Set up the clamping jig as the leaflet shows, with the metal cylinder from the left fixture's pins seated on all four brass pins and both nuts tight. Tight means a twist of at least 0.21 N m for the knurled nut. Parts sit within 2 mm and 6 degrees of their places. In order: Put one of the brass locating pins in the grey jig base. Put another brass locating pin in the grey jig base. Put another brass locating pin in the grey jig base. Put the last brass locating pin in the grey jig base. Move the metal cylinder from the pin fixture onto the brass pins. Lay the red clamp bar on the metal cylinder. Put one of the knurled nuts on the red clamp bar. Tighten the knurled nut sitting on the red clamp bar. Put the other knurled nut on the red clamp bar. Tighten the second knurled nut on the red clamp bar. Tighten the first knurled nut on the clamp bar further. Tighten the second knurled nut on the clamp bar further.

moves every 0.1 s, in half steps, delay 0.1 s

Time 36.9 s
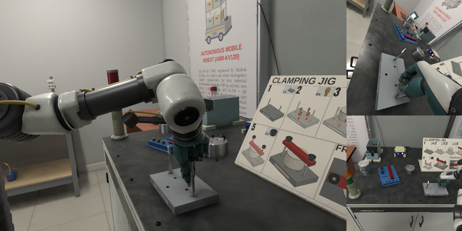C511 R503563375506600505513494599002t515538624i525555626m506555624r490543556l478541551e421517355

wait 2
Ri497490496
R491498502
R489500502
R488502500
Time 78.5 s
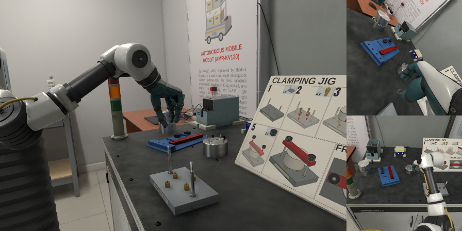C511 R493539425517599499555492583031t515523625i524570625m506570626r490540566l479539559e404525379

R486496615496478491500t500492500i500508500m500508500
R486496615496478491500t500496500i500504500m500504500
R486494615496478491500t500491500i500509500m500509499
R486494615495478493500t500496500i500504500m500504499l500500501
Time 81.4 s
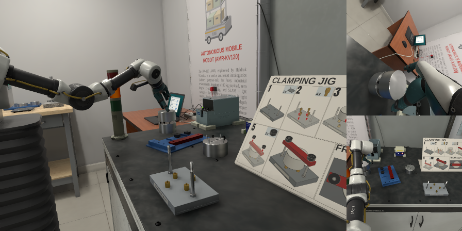C511 R487547535542590508482500598096t515488623i524605624m506606626r490540566l479539560e405521474

R498520500
R496510501
R496502501
hold
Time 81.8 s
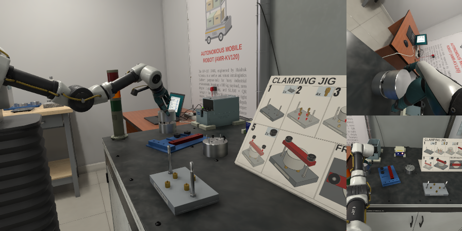C511 R487552534542591508482500598096t515488623i524605624m506606626r490540566l479539560e405522473

Rt500509501i500495501m500496500
hold
Rt500508501i500496500m500496500
Ri500503499m500496500
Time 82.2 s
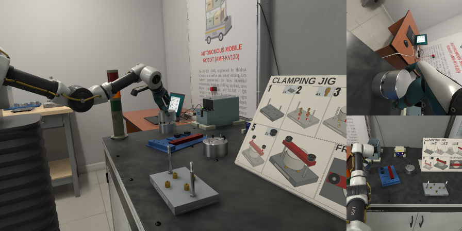C511 R487552535542590508482500598092t515495624i524601626m506603626r490540566l479539560e405522474

Rt500501501m500496500
Rm500496500
Rm500495500
Rt500499500m500495500
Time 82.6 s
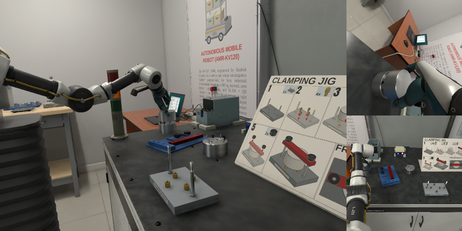C511 R487552535542590508482500598089t515496625i524602626m506598625r490540566l479539560e405522473

Rm500501500
Rt500514502i499495502m500495500r500500499l500501499
Rt500529502i499488503m500487500r500500497l501500497
Rt501539499i499483503m500481498l501500497
Rt501536498i499484503m500480498r500500497l501500497
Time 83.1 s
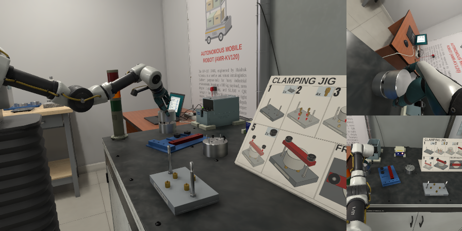C511 R487552534542590508482500598084t515499626i524600626m506596626r490540565l479539558e405522473

Rr500500497l501500497
Rr500500497
Rr500500497l500500498
hold
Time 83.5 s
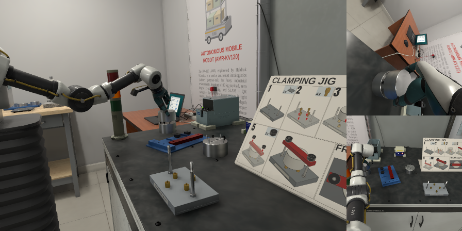C511 R487552535542591508482500598082t515499625i524598627m506595626r490540561l479539554e405522474

Rr500501497l500501498
hold
R498492500
R498482500502500500500i499487502r500501499l500501499
R500468492502502500500
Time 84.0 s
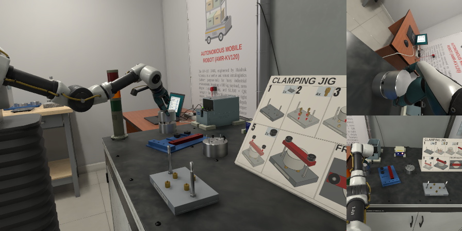C511 R487552534542591507482500598082t515499625i524598627m506595626r490541557l479540552e405522474

R499452482502506498500
R500446457500512498500r499501499l500501499
R501454431500520500500
R505466407500528500500
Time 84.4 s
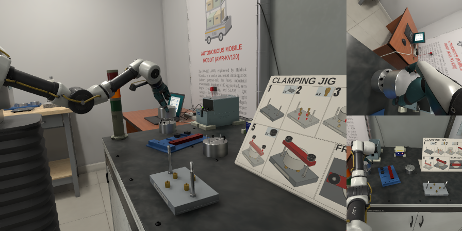C511 R487546529542591506487500599081t517499625i524596627m507595626r490542557l478542551e404524473

R508468394500532500500
R507474387500534500500
R509476386500534500500t498536498r500501499
R509480386500534500500
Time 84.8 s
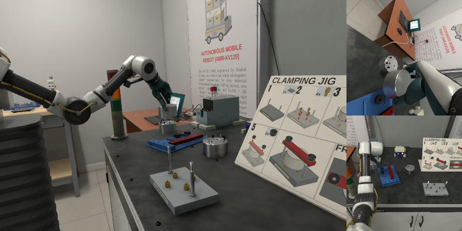C511 R489541508542591497509499600082t517499625i524597627m507595626r490542556l478542551e403533465

R509480388498534500500
R507480385498534500500
R507480385500534500500
R509480386500534500500t497536498i499488502
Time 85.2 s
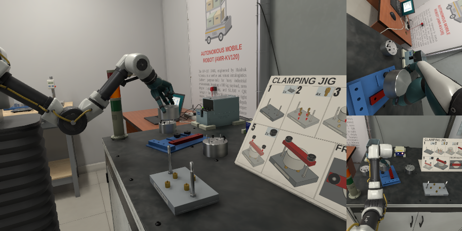C511 R491539485540591487531499595082t517499625i524597627m506595626r490543556l478542551e404539453

R509480386500536500500
R509480388498534500500
R509480388498534500500
R509480388498534500500
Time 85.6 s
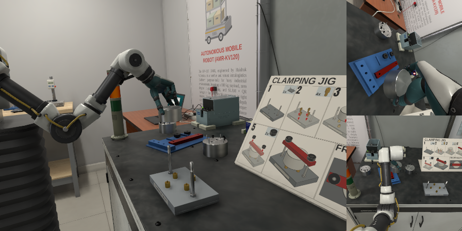C511 R493536459536591478555499584082t516500625i525598627m507596626r490543556l478542551e407543433

R509480386500534500500
R509478388500534500500
R510478384500534500500
R509480388498534500500
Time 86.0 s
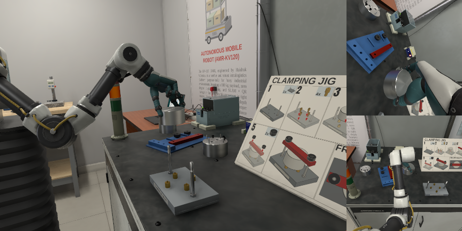C511 R495534435529591470573499569082t516500625i525598627m507596626r490543556l478542551e408541413

R509480388498534500500
R511480388498534500500
R511480386500534500500
R509486386500534500500
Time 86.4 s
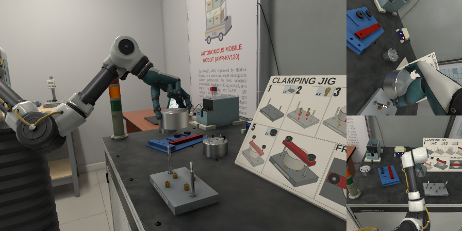C511 R496532415522591464585500552082t516500625i525598627m507596626r490543556l478542551e408537399

R509494388500534498500
R507508398498530500500
R507524408498528500500
R505544430498522500500
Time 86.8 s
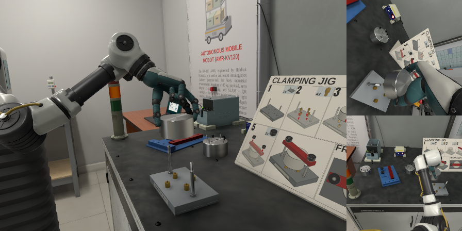C511 R498534393514591460595500533082t515500625i525598627m507596626r490543556l478542551e404529382

R503560454500514498500
R501570474500508498500
R498568487
R496558497498502500500
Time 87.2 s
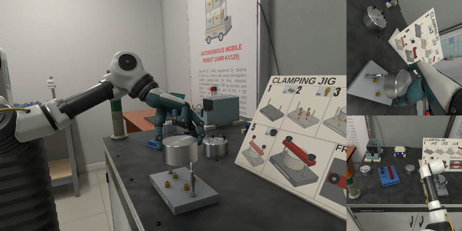C511 R499547384510591460597500523082t515500625i525598627m507596626r490543556l478542551e399528376

R496542499
R498522502
R496506501
Rt500535498i498488502m499479498
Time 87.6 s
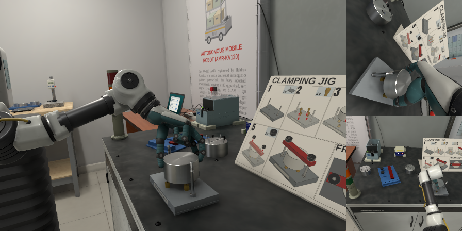C511 R499556383510591459597500523082t515500625i525598627m507596626r490543556l478542551e396533377

hold
hold
hold
R495490503
R491490504498502502500
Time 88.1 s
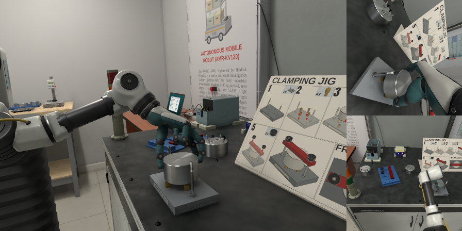C511 R499556383510591459597500523082t516500625i524598627m506596626r490543556l478542551e396533377

R491494504
R495500505
R497504504
R498502502
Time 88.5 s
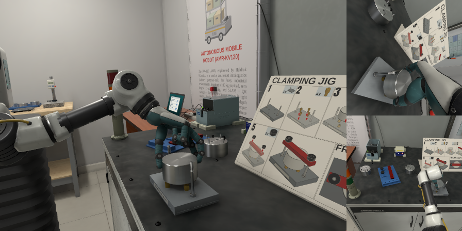C511 R498557384509590458598501522082t516500625i524598627m506596626r490543556l478542551e396534378

R496496501
R496494501
hold
hold
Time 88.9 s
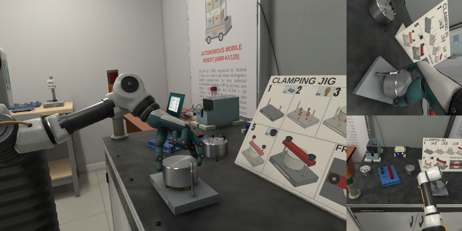C511 R498558384509590458598501522082t516500625i524598627m506596626r490543556l478542551e396535378

R498496502t499518501i500494501m500490500
Rt500501500i500499500m500499500
Rt500498500i500502500m500502500
R496496501t500496500i500504499m500504500
Rt500493499i500504499m500510500r500499502l500499501
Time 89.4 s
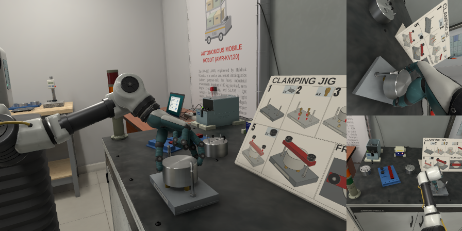C511 R498558384509590458598501522085t516498625i524598626m506597626r490543556l478542551e396535379

Rt500492498i500505499r500498506l501497503
Rr500499504l500499504
Rl500499503
Ri499502499r500499505l501500505
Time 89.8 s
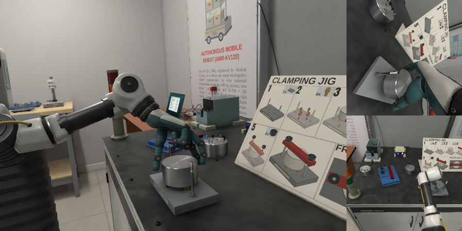C511 R498558384509590458598501522096t516489624i524604625m506606626r490541560l478540554e396535379

Rr500499505
Ri500503499r500499504l501500504
Ri500504499r500500502
R498486500i500504499
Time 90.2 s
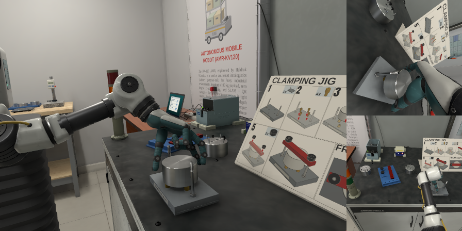C511 R498558384509590458598501522096t516488623i523603625m506607626r490540565l479539559e396535379

R498466502i500501500
R498450502
R496444501
R498456502
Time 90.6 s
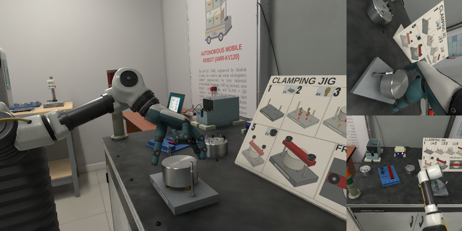C511 R498554384509590458598501522096t516488623i524606624m506607626r490540566l479539560e397533378

R498472502
hold
hold
hold
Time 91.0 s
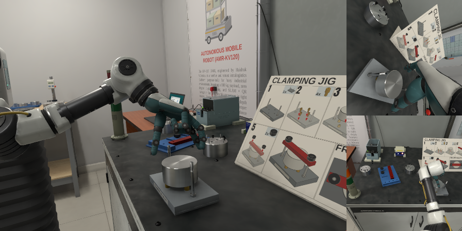C511 R498548384509590458598501522096t516488623i524606624m506607626r490540566l479539560e398530377

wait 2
Ri499500500m500493500
Ri496500500m499469495
Ri494500500m499446475
Ri493499500m500450458
Rm501472458
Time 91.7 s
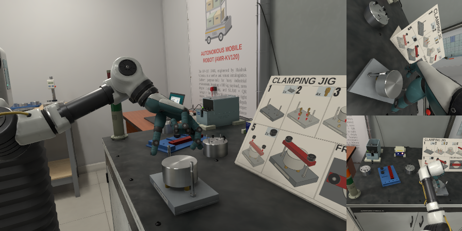C511 R498548384509590458598501522086t516488623i520606624m505571618r490540566l479539560e398530377

Rm501491475
Rm501499491
Rm500500497
R497496504m500500498
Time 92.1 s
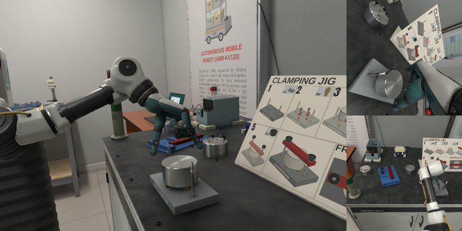C511 R498548384509590458598501522071t516488623i515605624m506544576r490540566l479539560e398530377

R499492516504504499500
R502490533509510498500
R503490558513518494500t499506502i500493502m500500499r500500499l500500499
R504494578518524493500t499504501i500496501m500500501r500500501l500499500
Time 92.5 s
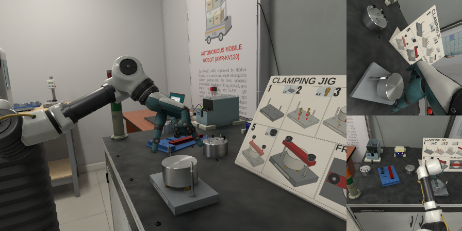C511 R498548388508592461598499518071t516488623i515605624m506544574r490540566l479539560e399532379

R505496593520528492500t500504501i500496501m500500501r500500501
R504498596522530492500t500507502i500494502m500500499r500501500
R504500598522532492500t500518503i500481503m500500497r500500497l500501498
R504502598522532492500t500503500i500496500m500500499r500500499l500501500
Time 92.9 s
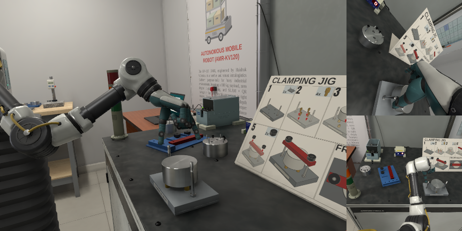C511 R500548406507596473600492498059t515496625i515596626m506544574r490540566l479539560e404540398

R504502598522532492500t500497498i500503498m500500501r500500501
R504502598522530492500t500499498i500501498
R504502598522530492500t500502500i500497500r499500500l501500500
R504502598522530492500t501516501i501485501m500500497r500500497l501500498
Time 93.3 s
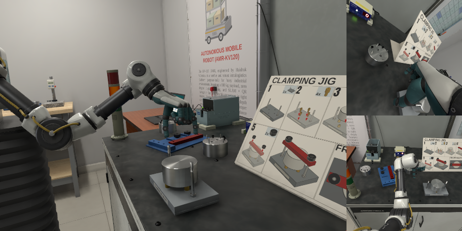C511 R502549426508599486596489475051t515501625i515591626m506544574r490540566l478539560e407544420

R504502598524532492500t500504500i500497500m500500501r500499500l500499500
R504502598524532492500t500506499i500496499m500500501r500500501l500500501
R502504598522532492500t499503499i499502499l500500501
R502508598522530492500t500505499i500497499
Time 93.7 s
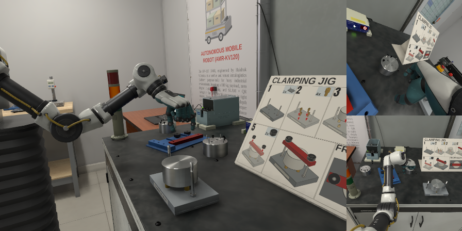C511 R504550445512599500588490453039t515510625i515583626m506544574r490540566l479539559e407542438

R503518594522530492500i500496500
R503524592522528492500t500503500i500495500
R501532590520528492500t500501500i500498500
R501534590520528492500t500510499i501490499m500500498r500500498l500500499
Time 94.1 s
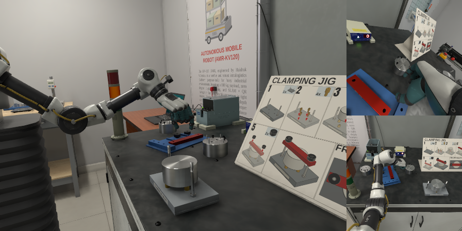C511 R505555464518598511576493436032t515514624i515579625m506544574r490540566l478539560e406539452

R501538584520526492500t500504500i500496500m500500501r501500500l501500500
R500536575518524493500t500507499i500493499m500500499r500500499l501500500
R500532555513518494500t501514497i501486497m500500497r500501498l500500498
R499524538511512496500t500499500i500501500m500500501r500500501l500500501
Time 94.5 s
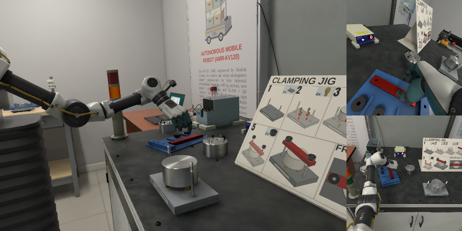C511 R507563480526595519563498423021t515522624i515571625m506544573r490540565l479539559e404534461

R499512518m500500502l500500501
R499502506502502498500i499509502
hold
hold
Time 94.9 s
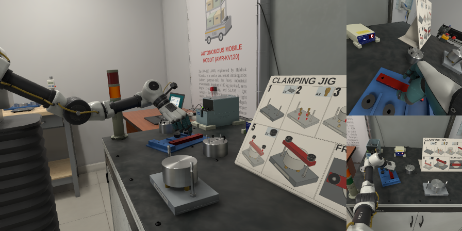C511 R507565484528594521560500420024t515520624i515574625m506544574r490540566l479539560e404532464

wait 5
R498504498
R500514498
R500522500500500502500
R498522502
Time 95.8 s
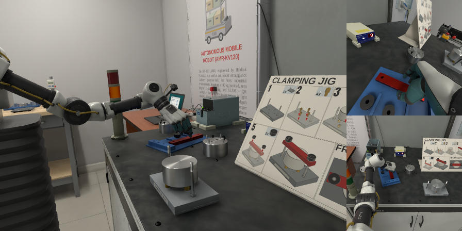C511 R507568484528594521560500420025t515519624i515575626m506544574r490540566l479539560e404533463

R498518500
R496516499
hold
hold
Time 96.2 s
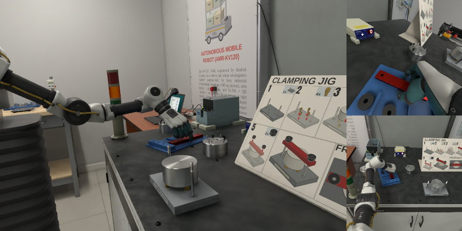C511 R508572483527594521560501420025t515519624i515575626m506544574r490540566l479539560e405533463

R498496502
Rt500505501i500494500
hold
Rt500505500i500494500
Rt500506500i500494500
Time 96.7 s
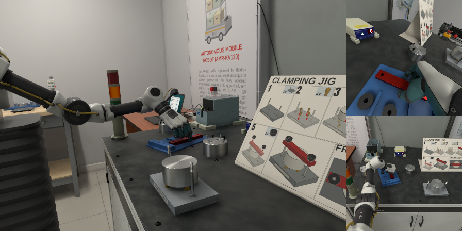C511 R508572484527594521560501420019t515523625i515570626m506544574r490540566l479539560e405533463

Rt500506500i500494500
Ri500493500
Rt500504498i500494498r500500499
Rt501511496i502488496m500500497r500500497l500500498
Rt501517495i503483494l501500497
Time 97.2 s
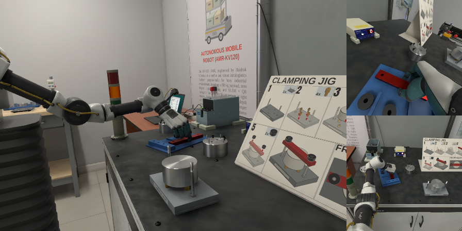C511 R508572483527594521560501420013t515526625i515565626m506544574r490540566l479539560e405533463

Rt501518495m500500497r500500497
Ri502483495m500500497r500500497l501501497
Rm500500497r500500497
Rm500500497r500500497l500500498
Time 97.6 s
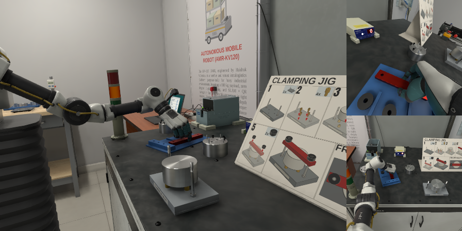C511 R508572484527594521560501420012t515527624i515565625m506544570r490540562l479540556e405533463

Rm500500497r500500497l500500498
hold
R496494499m500500497r500501498l500501498
R496486499
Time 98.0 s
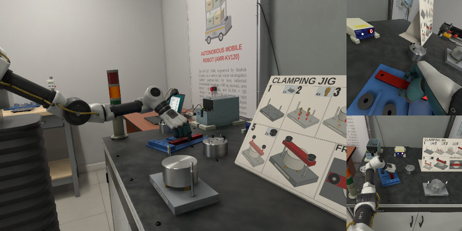C511 R508572484527594521560501420012t515527624i515565626m507544566r491540559l479540553e405533463

R496474497m500500497r499501498l500501498
R498458487498496498500t502515496i503486495m500501498
R497448473498490498500t501510498i501491497m500501498r499501499l500501499
R494450446500480500500t501509498i501492498r500502499
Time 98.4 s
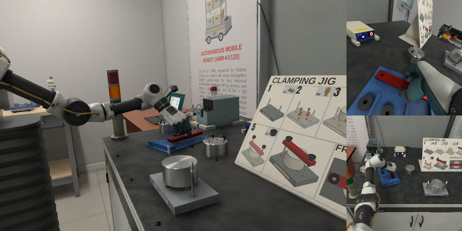C511 R507566481527594521563500422013t515527624i515565625m507545563r490541556l478541551e404534462

R492456421502470500500t501511497i501490497
R493464399500464500500t501513497i502488497
R494468393500462500500t501514497i502486496
R494470391500460500500t502516496i503484495
